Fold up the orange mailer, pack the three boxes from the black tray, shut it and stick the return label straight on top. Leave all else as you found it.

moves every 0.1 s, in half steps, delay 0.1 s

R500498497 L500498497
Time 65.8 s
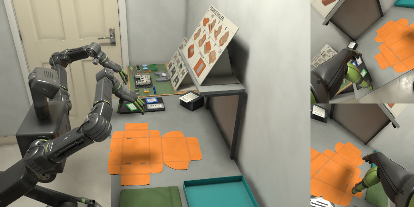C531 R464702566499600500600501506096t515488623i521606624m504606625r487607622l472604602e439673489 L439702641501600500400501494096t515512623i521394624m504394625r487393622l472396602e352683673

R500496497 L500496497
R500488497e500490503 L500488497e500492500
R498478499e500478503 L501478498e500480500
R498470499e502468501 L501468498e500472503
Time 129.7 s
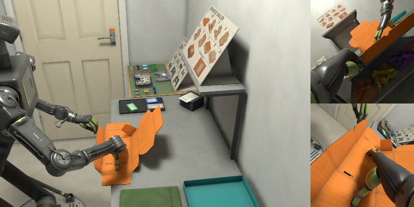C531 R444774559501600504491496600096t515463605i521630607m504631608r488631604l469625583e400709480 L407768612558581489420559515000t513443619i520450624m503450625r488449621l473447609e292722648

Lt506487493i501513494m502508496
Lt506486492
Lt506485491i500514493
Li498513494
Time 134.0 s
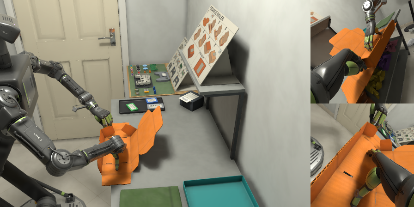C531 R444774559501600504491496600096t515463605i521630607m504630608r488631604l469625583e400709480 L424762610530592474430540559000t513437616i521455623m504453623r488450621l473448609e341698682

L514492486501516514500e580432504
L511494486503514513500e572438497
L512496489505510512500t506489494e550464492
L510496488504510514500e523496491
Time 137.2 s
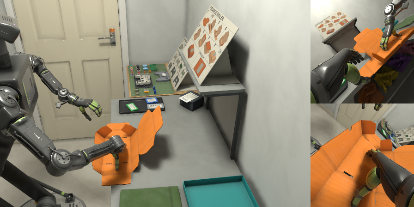C531 R444774559501600505491496599096t514463605i521630607m503630608r488631604l469625583e400709480 L405749625555581482423558526069t515495625i521411626m504411626r487411622l472409608e308691685

Rt498511508 Lt500503499r500496500l500497498
hold
Ll500498499
Rt498511508
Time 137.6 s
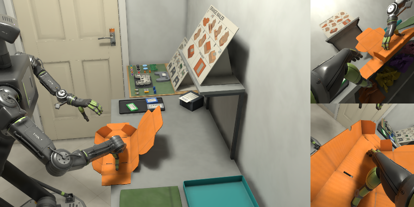C531 R444774559501600505491496599096t514463605i521630607m504630608r488631604l469625583e400709480 L405749626556581482423559524089t515505625i521401626m504401626r487400622l472402605e307692684

Le488508493
Rm501479509 L504500498e471522479
Rt499511508 Le463532470
L504500498e464532468
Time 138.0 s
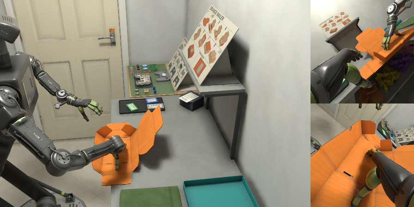C531 R444774559501600505491496600096t514463605i521630607m504630608r488631604l469625583e400709480 L405749626556581482423559524090t515506624i521401626m504401626r487400622l472400605e304694682

Le470528470
Le475524474
Le479520475
L504498498e484516479
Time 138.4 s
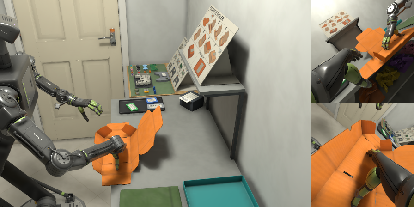C531 R444774559501600505491496599096t514463605i521630607m504630608r488631604l469625583e400709480 L404749626556581482423559524090t515506624i521401626m504401626r487400622l472400605e297700675

hold
Rt499511509m501480509
hold
hold
Rt499511508 L496526502499494492500t500506499i500493499m500492500r500494500l500495498
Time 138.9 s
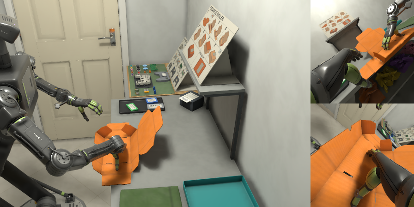C531 R444774559502600504491496599096t515463605i521630607m504630608r488631604l469625583e400709480 L404749626556581482423559524090t515506624i521401626m504401626r487400622l472400605e295702673

L489552507499486486500
Rm500480509 L484564507497484485500t500506498i500493498m500492498r500492499l500494497
L484568507497482485500t500509496i500492496m500492496r500491496l500493495e457572317
L482572509497482485500t500506497i500494497m500495497r500494497l500495497e485554327
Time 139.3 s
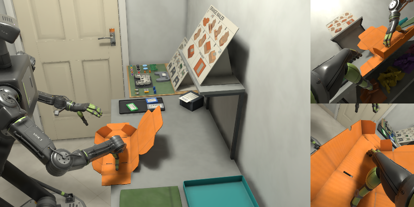C531 R444774559502600504491496599096t515463605i521630607m504630608r488631604l469625583e400709480 L402758627564575486427566517096t515512623i521394624m504393625r487393621l472395602e283716648

Rm501480509 L484576510497480482500t500510494i500488493m500489493r501493495l500490492e514546341
L486584507498480480500t500506496i500496498m500497498r500497498l500496497e538538366
Rm501481509 L497588500497486485500t500510494i500489492m500490493r500488491l498490490e552532424
L510588498499490489500t500506496i500495496m500495496r500493495l499495496e562532466
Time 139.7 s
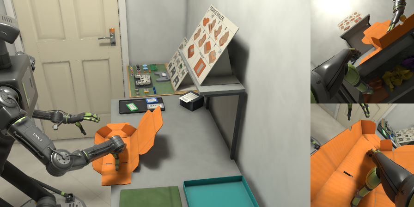C531 R444774559501600504491496599096t515463605i521630607m504630608r488631604l469625583e400709480 L398775630575565494435576506096t515522618i521384618m504384619r488385617l472386595e285727614

L517588496499492492500t500511491i500489490m500488490r500489491l498492492e567532488
L516586493499492494500i500492493r500492494l499494494e568530502
L511556496l499495494
Lt500502498
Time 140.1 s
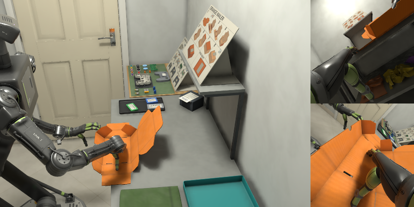C531 R444774559501600504491496599096t515463605i521630607m504630608r488631604l469625583e400709480 L400794629581559499441581500096t515534609i521374610m504373611r487373608l470378588e300734610

hold
L503500500500500500500
L503502500
hold
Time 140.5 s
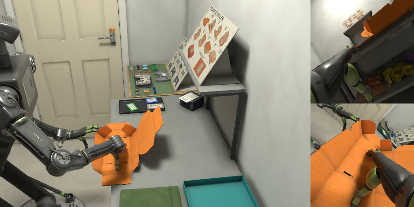C531 R444774559502600504491496599096t515463605i521630607m504630608r488631604l469625583e400709480 L401796628581558499442581500096t515535607i521371608m504371609r487370606l470378587e302734610

L506500499
L522500502
Rt500510508 L542500503
L549500504
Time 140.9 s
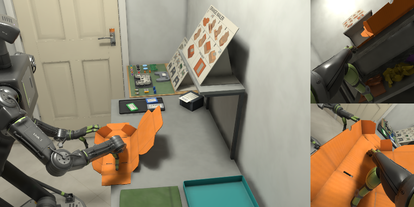C531 R444774559502600504491496599096t515463605i521630607m504630608r488631604l469625583e400709480 L402796629581558499442581500096t515536607i521371608m504371609r487370606l470378587e304735610

L549498504500500503500
Rm500481508 L534486502501500506500
L520468501500500510500
L507458498501500514500
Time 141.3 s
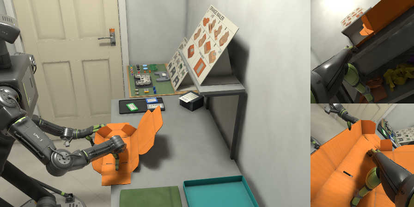C531 R445774559501600504491496599096t516463605i521630607m504630608r488631604l469625583e400709480 L412795629580560499440580500096t515536607i521371608m504371609r487370606l470378587e308736612

L505452497500502516500t500497503i500504503m500503504r500504503l500501501
Rm502482509 L505446494499502517500t500496503i500502501m501500500
Rt499510508 L508440491500502518500t500489507i500505503m500501500r500505504l501502503
L509438489502502520500t500482510i500508505m500503501r500504503l501501502
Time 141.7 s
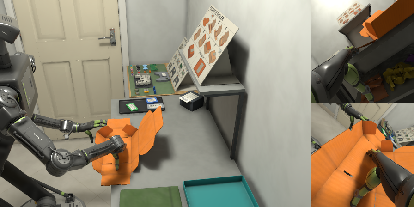C531 R445774559502600504491496600096t516463605i521630607m502630608r488631604l469625583e400709480 L411785629573568499432573500096t515533609i521374610m504374611r487373608l471380589e298733615

Rt498511508m504482509 L510436488500502518500t500480510i500510505m500505502
Rt497511508m505482509 L511438486499506517500t501482508i500508504m499504502r500502502
L513440485500510516500t501486505i500506502m499502501r500502502l500501501
Rm506482509 L515444481501516511500t500490504i500504502m499500501r500502502l500501501
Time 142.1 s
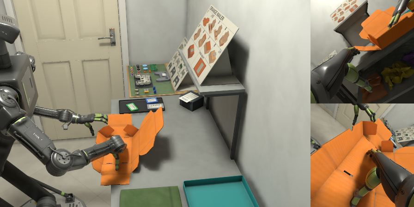C531 R445774559502600504492496600096t516463605i521630607m500630608r487631604l469625583e400709480 L412772626564577498423564502096t515513620i521386616m505381613r487377611l472382592e292728631

Rt496510508m507482509 L516446474501520508500t500492502i500504502m500501501r500503502l500502502
L517450470499524507500t500492501i500503502m500503503r500504503l500503502
Rm508482509 L518454466501528506500t500493500i500503502m500505503r500505503l500503503
L518460463501530506500t500493500i500503502m500505503r500505503l500503503
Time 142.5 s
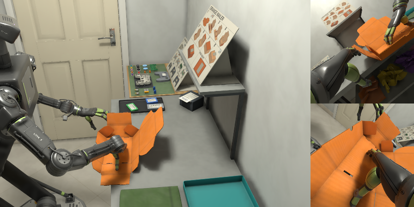C531 R445774559502600504493496600096t516463606i521630607m501630608r487631604l469625583e400709480 L415760621558581490421559514096t516500624i520393619m504382615r488380614l472385594e298721656

Rt495510508 L520466457501530506500t500491500i500506503m500506503r500505503l500504503
Rt495510507m508482509 L521478452502530504500t500490501i501506503m500506503r500504503l500504503
Rt494511507 L517488454500528503500t500489501i501509504m500510505r500506504l500505504
Rm508482509 L493502496499508502500t500487502i501511505m500511506r500509504l500507505
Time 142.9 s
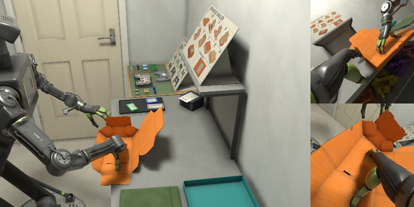C531 R445774559502600504493496600096t517463606i521630607m502630608r488631604l469625583e400709480 L418753611552583478424556532079t516489625i520400623m504390619r488386618l472390598e314712672

L466512545500486500500t500491502m500509505
Rt493511508 L444522562500476500500t499528498i501493500m500499503
Rm508482509 L435524558500478500500i501488498
Rt493510507 L446492534502488504500i500488498m500496500
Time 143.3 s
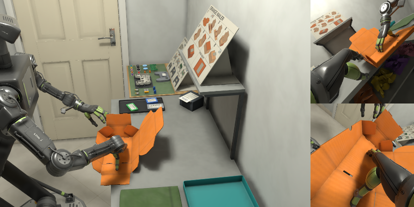C531 R445774559502600504494496600096t516463605i521630607m503630608r488631604l469625583e400709480 L412755617553583480422556528065t515484627i521408627m504399625r488395622l472396603e304711670

L466448506505500507500i500495499
L486424489505510509500e531422575
L502424478505516512500
L518448478508522512500
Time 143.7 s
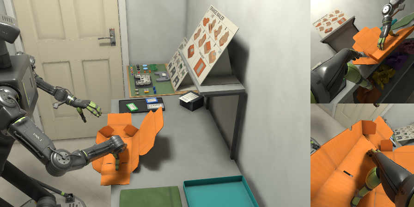C531 R445774559502600504494496600096t515464606i521630607m503631608r488631604l469625583e400709480 L402747620550585482420553528096t515510624i521396625m504395625r488395622l472397603e298700676

L530478483512526510500e586450547
Rm508482508 L535490485512528510500e580468529
L535494485511528509500e572476520
Rt494509507 L537494486511528509500e568484512
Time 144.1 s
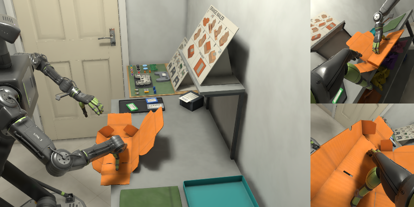C531 R445774559502600504494496600096t515463605i521630607m504631608r488631604l469625583e400709479 L407740616539590482423543547096t515510624i521396625m504395625r488395622l472397603e317688688

L540494486512528510500e566492505
L541494482511530512500e567502498
L541492479511532512500
L542492477512534510500
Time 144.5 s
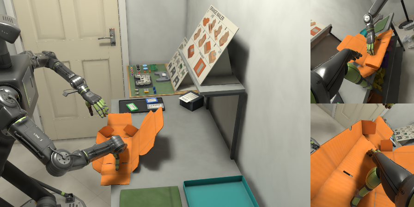C531 R445774559502600504494496600096t515463605i521630607m504630608r488631604l469625583e400709480 L414739613527595483432531566096t515510624i521396625m504395625r488395622l472397603e332687689

L541494479512532510500
L541494479512532510500
R486540486t493510507 L541492479512534510500
L539494478512532510500
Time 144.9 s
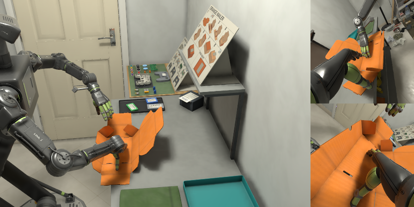C531 R445774559502600504494496600096t515463605i521630607m504630608r488631604l469625583e400709480 L422738609516598487449519584096t515510624i521396625m504395625r488395622l472397603e348689685

L541494479514532511500
L541494479514532511500
L541494479512532510500
Rm507483509 L534496481511528509500
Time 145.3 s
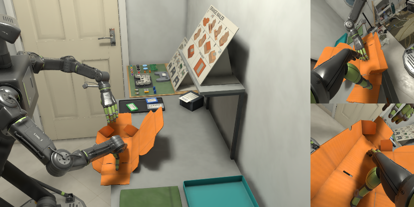C531 R445774559502600504494496600096t515463605i521630607m504630608r488631604l469625583e400709479 L429737606506600494468508594096t515510624i521396625m504395625r488395622l472397603e365691677

Rt492510507 L519496490506516505500
L505498497
hold
hold
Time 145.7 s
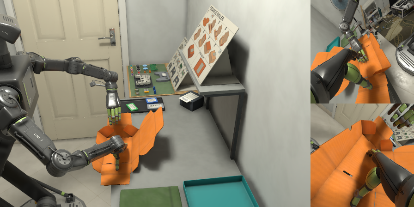C531 R445774559501600504494496600096t515463605i521630607m504630608r488631604l469625583e400709479 L435736603500600499484501599096t515510624i521396625m504395625r488395622l472397603e374690671

hold
R485500477489500504500t494510508i500498502m505484509r500498502l501498502
R481464469488508505500t498507506m501495503r500494505l502495506
R488452467493510502500t504511507i500492505m497496501r500493506l502495506
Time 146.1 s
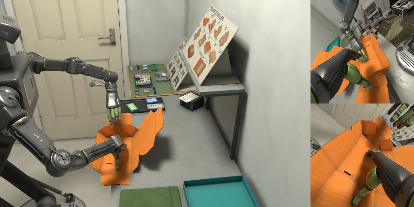C531 R444773558501600503496498600096t511468609i521629607m508628611r488630605l469625584e400708477 L435736603500600499484501599096t515510624i521396625m504395625r488395622l472397603e373690671

R491452470500508500500t505520510i499486507m496498500r500493505l502495506
R488458467504506501500t503523511i500486507r500496503l501497503
R498508509498498499500t501494498i500495505m499494507r500491507l501493506
Rt500492498i501498505m500494508r500489508l501488509
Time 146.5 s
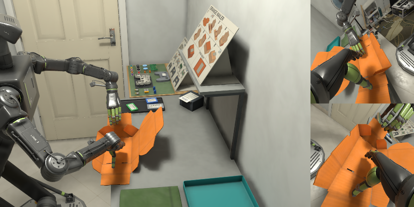C531 R442764551500600502503498600096t515487620i521616615m504620613r488622611l471619591e397704468 L435736603500600499484501599096t515510624i521396625m504395625r488395622l472397603e373690671

Rt500493498i500497504m500492507r500488508l500489509
Rt500504503i500490507m500488507r500487505l499491506
Rt500507504i500488506m500488505r500489503
R497498497t500508504i500489505m500490503r500496501
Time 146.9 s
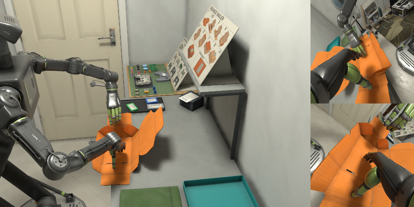C531 R443767554500600500501500600096t515481620i521612621m504611622r488609620l472604602e399706472 L435737603500600499484501599096t515510624i521396625m504395625r488395622l472397603e373690671

R496480486506502499500t500505502i500493502m500496500r500497500 L496498499
R493454471513504500500t500507502i500498500m500496500r500497500l500499501 L494496498
R491446464514504499500t500511501i500490499m500488500r500488500l500497501 L499504479501500498500
R491456464511506499500t500510501i500489500m500487500r500487500l500503498 L508518455501502498500
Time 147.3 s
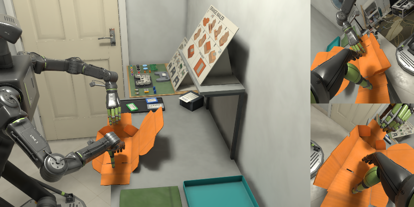C531 R443762551500600504503496600096t515489623i521600626m504602625r488602621l472602604e397704467 L434736603500600499484501599096t515510624i521396625m504395625r488395622l472397603e373690671

R492466465508508499500t500513500i500489500m500488500r500488500l500505497 L515530440502504501500
R494470466507508501500t500512500i500488500m500488500r500488500 L518532437500506500500
R493470468507506501500t500512500i500489500m500488500r500488500 L517536442
R493466468507506501500t500506500i500493500m500492500r500492500 L512546450501504498500
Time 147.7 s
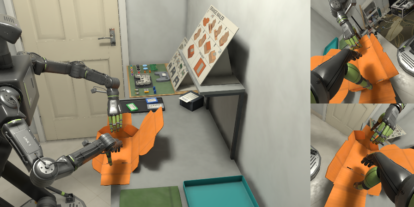C531 R441754543502599512508488599066t515505624i521586626m504586625r488586621l472602604e391700457 L438742591500600500486500599096t515510624i521396625m504395625r488395622l472397603e380694663

R501470462510508500500t500504500i500495500m500495500r500495500 L507556467
R515474450513506500500t500504500i500495500m500495500r500495500 L503562484
R537486442514504499500i500494500m500495500 L499568494498500499500
R558500442515502497500t500504500i500494500m500495500r500495500 L498568499
